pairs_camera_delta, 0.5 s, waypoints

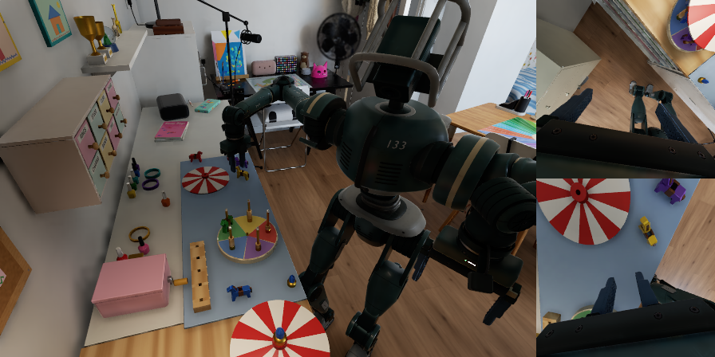R -117 -46 1135, 2 82 58, 71 -42 57, 35. L 329 206 528, 1 82 58, -70 -41 58, 110. Base. Camera 744, -1 -82 -58

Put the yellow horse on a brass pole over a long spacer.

R: position x=+6 y=-17 z=+88 rotation rx=-0.2 ry=-16.4 rz=-11.7 | L: position x=+0 y=+0 z=+0 | base forward=+0 left=+0 turn_left=+0.0
